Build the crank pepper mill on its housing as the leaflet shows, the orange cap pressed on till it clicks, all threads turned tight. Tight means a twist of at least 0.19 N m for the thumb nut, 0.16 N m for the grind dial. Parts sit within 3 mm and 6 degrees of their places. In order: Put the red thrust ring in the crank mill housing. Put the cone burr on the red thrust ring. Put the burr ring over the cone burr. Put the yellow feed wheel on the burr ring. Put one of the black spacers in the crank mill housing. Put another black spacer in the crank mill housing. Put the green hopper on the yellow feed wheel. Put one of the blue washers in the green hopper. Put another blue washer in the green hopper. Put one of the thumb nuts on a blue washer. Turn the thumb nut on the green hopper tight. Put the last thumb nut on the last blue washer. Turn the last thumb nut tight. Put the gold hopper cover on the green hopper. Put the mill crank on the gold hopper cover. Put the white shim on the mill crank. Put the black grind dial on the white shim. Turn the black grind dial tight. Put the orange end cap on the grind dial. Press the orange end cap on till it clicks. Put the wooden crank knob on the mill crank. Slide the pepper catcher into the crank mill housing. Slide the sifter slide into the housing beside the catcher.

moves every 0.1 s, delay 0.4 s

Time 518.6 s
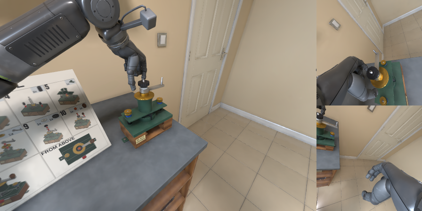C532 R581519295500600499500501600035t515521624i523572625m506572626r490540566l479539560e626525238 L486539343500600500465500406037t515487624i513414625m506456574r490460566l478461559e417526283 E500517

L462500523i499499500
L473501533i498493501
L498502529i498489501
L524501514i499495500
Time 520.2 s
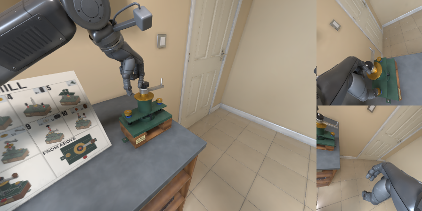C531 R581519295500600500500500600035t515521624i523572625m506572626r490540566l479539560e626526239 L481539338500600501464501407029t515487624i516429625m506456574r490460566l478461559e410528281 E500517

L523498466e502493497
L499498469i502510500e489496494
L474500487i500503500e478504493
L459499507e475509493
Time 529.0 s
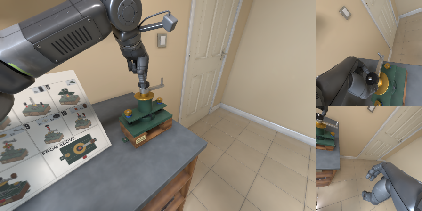C532 R581519295500600500500500600035t515521624i523572625m506572626r490540566l479539560e626526238 L487540348499600500488499401020t521477624i514430625m506455563r490458556l478458551e424524284 E500517

L498499499500506500500
L499499499500506500500
L499499499500506500500
L499499498500506500500t492465486i505535485
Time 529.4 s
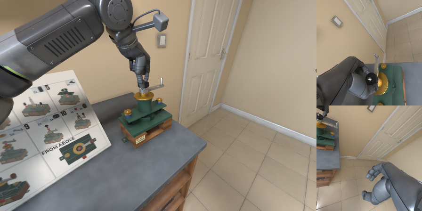C532 R581519295500600500500500600035t515521624i523572625m506572626r490540566l479539560e626526238 L488540347500600500470500405019t521477624i514430625m506455563r490457556l478458551e421526285 E500517

L499499498500509500500
L499499499500513500500
L499499499500515500500t491466487i506536485
L499499498500515499500
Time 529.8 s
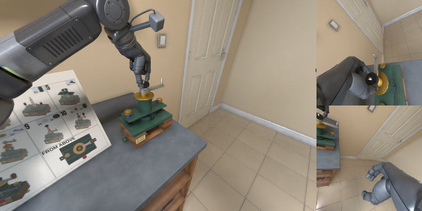C532 R581519295500600500500500600035t515521624i523572625m506572626r490540566l479539560e626526238 L487539348500600500464500407019t521477624i516430625m506455563r490457556l478458551e421527285 E500517

L499499498500515499500e497504500
L499499498500515500500t489466487
L499499498500513500500
L498499499500509500500
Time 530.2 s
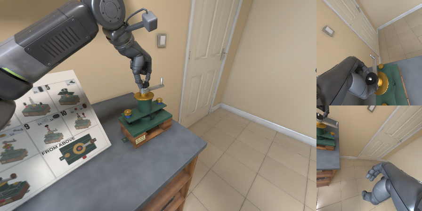C532 R581519295500600500500500600035t515521624i523572625m506572626r490540566l479539560e626526238 L488540347499600500450499413019t521476624i515430625m506455563r490457556l478458551e420529286 E500517

L495499501500506500500
L495499501500505500500
L495499501500505500500
L495499501500505500500
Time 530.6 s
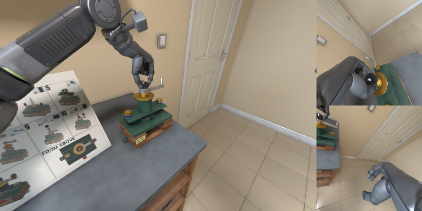C532 R581519295500600500500500600035t515521624i523572625m506572626r490540566l479539560e626526238 L488540347500600500437500422018t519475624i517431625m506455563r490457556l478458551e420530286 E500517

Lt489467487
hold
hold
L498499499500500500500
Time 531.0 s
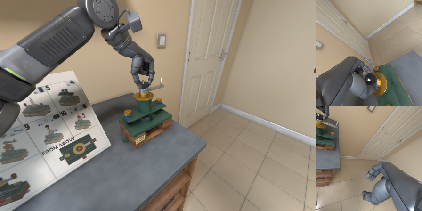C531 R581519295500600500500500600035t515521624i523572625m506572626r490540566l479539560e626526239 L488540347500600500432500427017t520475624i517431625m506455563r490457556l478458551e420531287 E500517

hold
hold
Li502529487
hold
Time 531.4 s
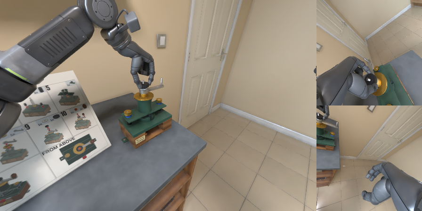C531 R581519295500600500500500600035t515521624i523572625m506572626r490540566l479539560e626526239 L488540347500600500430500428017t520475624i517431625m506455563r490457556l478458551e420531287 E500517

hold
Lt496467487i504530486
Lt499470489i505528488
Lt498486496i502513496
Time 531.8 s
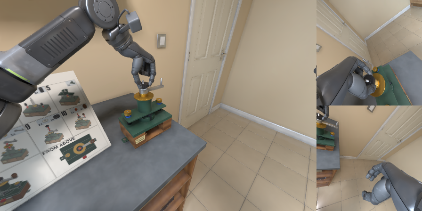C531 R581519295500600500500500600035t515521624i523572625m506572626r490540566l479539560e626526239 L489540346500600499430500429015t514475624i517435624m506455563r490457556l478458551e420532287 E500517

Lt499500500i498500500
Lt499501500i499499500
Lt498501500i499499500
Lt497501499i498499499
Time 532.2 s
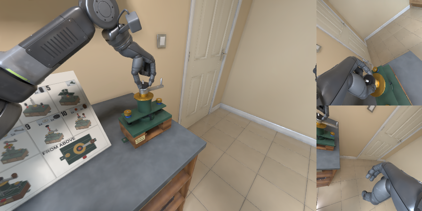C531 R581519295500600500500500600035t515521624i523572625m506572626r490540566l479539560e626526239 L489540346500600499430500429015t514475624i517435624m506455563r490457556l478458551e420532287 E500517

Lt497503499i499498499
Lt497509500i498490500m500501505r500501504l500502504
Lt499510500i499488500m500502507r500501503l500501503
Lt500507500i499489500m500502508r500502507l501502506
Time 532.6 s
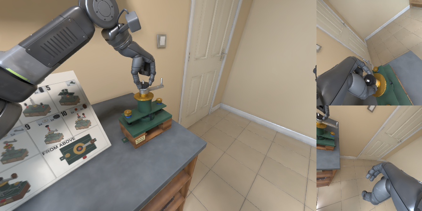C531 R581519295500600500500500600035t515521624i523572625m506572626r490540566l479539560e626526239 L489540347500600500429500429020t516478624i517431625m506455563r490457556l478458551e420532287 E500517

Lt501501500i500497500m500500506r500501504l501500503
Li500502501m500499504l500500503
Lr500500502l500500502
L499492499m500500502r500500502
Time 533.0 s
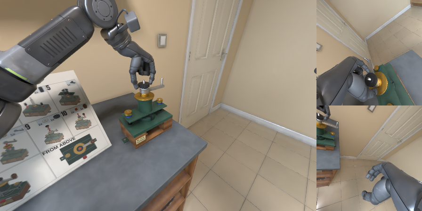C532 R581519295500600500500500600035t515521624i523572625m506572626r490540566l479539560e626526238 L488540347500600500430500429033t514487624i515420625m506457568r490458559l478460554e421531286 E500517

L499482499t501499500m500500501r500500502
L500481498r500500502l500500501
L500489498
hold
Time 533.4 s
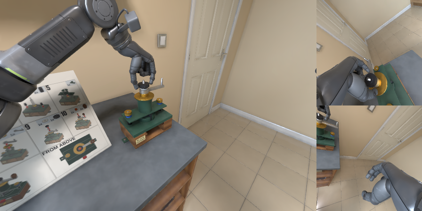C532 R581519295500600500500500600035t515521624i523572625m506572626r490540566l479539560e626526238 L488540347500600500430500428033t514486624i515420626m506456573r490459563l478460558e421531287 E500517

hold
Ll501501501
L497496498t500497501i500504500
L492486496500498500500t500491501i500510500
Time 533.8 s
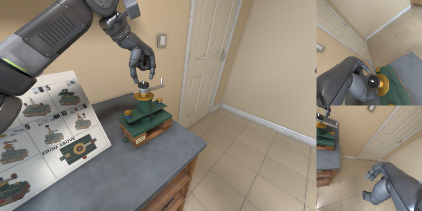C532 R581519295500600500500500600035t515521624i523572625m506572626r490540566l479539560e626526238 L488534347500600500430500428032t515486624i515421626m506457574r490459565l478460559e423528286 E500517

L482479493500495500500t500498500i500503499
L466479487500490499500t501487498i502513498m500500498r500500499l500499498
L451486481500486498500t500498500i500504500m499500500r500500501l500499500e461497484
L443489479500484498500t500497500m500500501e454501479
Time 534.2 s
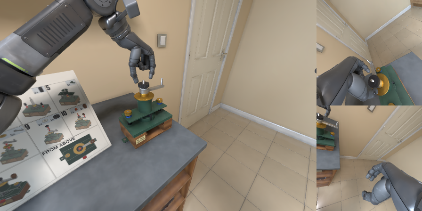C532 R581519295500600500500500600035t515521624i523572625m506572626r490540566l479539560e626526238 L488534347500600500430500428030t515484624i515423626m506457574r490459566l479461560e423528286 E500517

L441491478499483498500t499501500m500500501r500500501l500500501e456500476
L443490479499483498500t501486497i502514497m500500499r500500498l500500499
L444490479499483498500t500498500i500502500m500499500r500501500l500501500
L444489479499483498500t500492499i501509498m500500499r500500499l500500499
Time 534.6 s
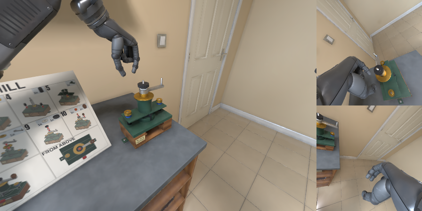C531 R581519295500600500500500600035t515521624i523572625m506572626r490540566l479539560e626526238 L471527341502600500444501417017t515476624i515432625m506457574r490460566l479460559e410526280 E500517

L443490478499483498500t499505501i499493501m500500501r500500501l500500501
L443490478499483498500
L443490478500484498500i499494501e474502473
L444490479500484499500t500502501e477502473
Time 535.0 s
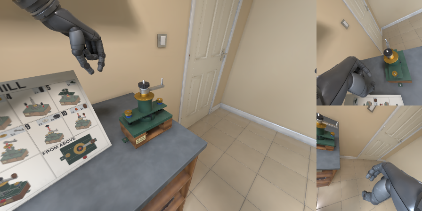C532 R581519295500600500500500600035t515521624i523572625m506572626r490540566l479539560e627526238 L452524334505600500462501408008t516470623i516438625m506456574r490460566l478461559e399526272 E500517

L444490478499483499500e480502474
L444490478499483499500e483503477
L443490479499483498500e485503478
L444490479500483498500e486503478
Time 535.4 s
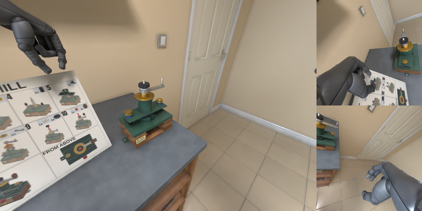C531 R581519295500600500500500600035t515521624i523572625m506572626r490540566l479539560e627526239 L427520325508600501487502401014t515474624i515433625m506457574r490460566l478461560e385529259 E500517

L444491478499483498500
L444493478500483499500
L444498478500483499500
L445505479500484499500
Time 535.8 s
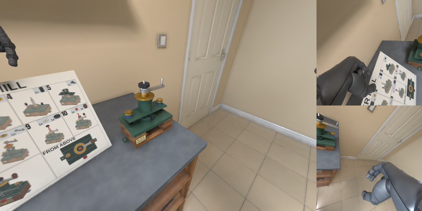C532 R581519295500600500500500600035t515521624i523572625m506572626r490540566l479539560e627526239 L405516316511599502511501401014t515474625i515433625m506457574r490460566l478461560e378530250 E500517

L446511478500484499500
L447519479501484499500
L449524480501484499500
L451529481501485499500
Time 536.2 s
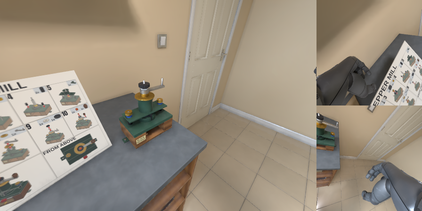C531 R581519295500600500500500600035t515521624i523572625m506572626r490540566l479539560e627526239 L383515308512599505533500406014t515474625i515433625m506457574r490460566l478461560e374533243 E500517

L452530481501485499500
L453530480502485500500
L452530480502485500500
L453529481501486500500
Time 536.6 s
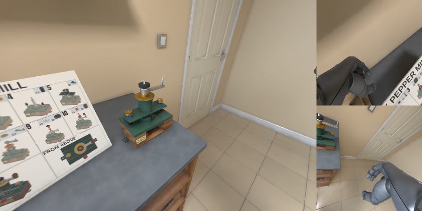C531 R581519295500600500500500600035t515521624i523572625m506572626r490540566l479539560e627526239 L364523302513599508550500414014t515474625i515433625m506457574r490460566l478461560e369540236 E500517

L453530481501486499500
L454530482501486499500
L453530481502485499500
L453530481502485500500
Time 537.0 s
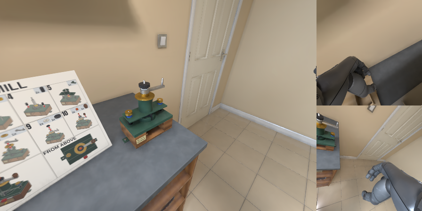C531 R581519295500600500500500600035t515521624i523572625m506572626r490540566l479539560e627526239 L345536295512598513567502426014t515474625i515433625m506457574r490460566l478461560e365550226 E500517

L453530481502485500500
L453530481501485500500e500511487
L453530481501485499500e500509491
L454529482502486499500e500507494
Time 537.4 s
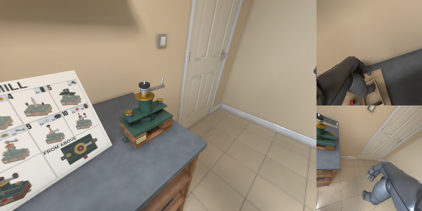C531 R581519295500600500500500600035t515521624i523572625m506572626r490540566l479539560e627526239 L326548288511598517580501440014t515474625i515433625m506457574r490460566l478461560e364557218 E500517

L453529482502485500500e500504495
L453530481502485500500e500501498
L454529481501485500500e500498503
L455529482501486500500
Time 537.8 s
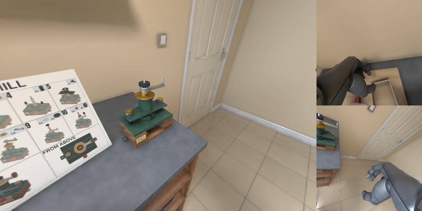C532 R581518295500600500500500600035t515521624i523572625m506572626r490540566l479539560e627525239 L305561279508597521592501460014t515474625i515433625m506457574r490460566l478461560e364561211 E500517

L457527484501487500500
L465522487501489500500
L475515491501492500500
L488506496501495500500
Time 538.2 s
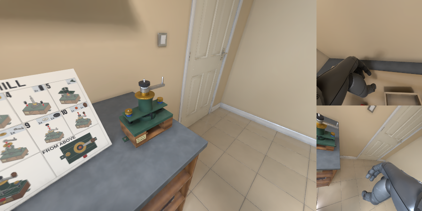C532 R581518295500600500500500600035t515521624i523572625m506572626r490540566l479539560e627525239 L286574272505597524598500479014t515474625i515433625m506457574r490460566l478461560e364561212 E500517

hold
L501498500
hold
hold
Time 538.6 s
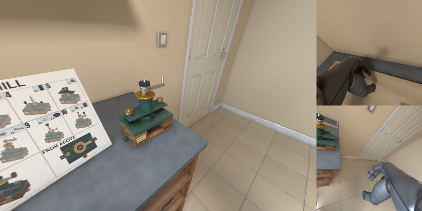C532 R582518295500600500500500600035t515521624i523572625m506572626r490540566l479539560e627525239 L275581268503597525600499490014t515474625i515433625m506457574r490460566l478461560e364558218 E500517

hold
L502498500
L503498501
L503498501
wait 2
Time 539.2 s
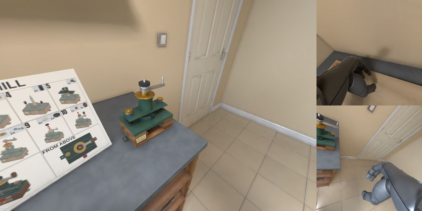C532 R582518295500600500500500600035t515521624i523572625m506572626r490540566l479539560e627525239 L275581268503597526600499491014t515474625i515433625m506457574r490460566l478461560e364558218 E500517

L501498499
hold
B498502500
B493508500
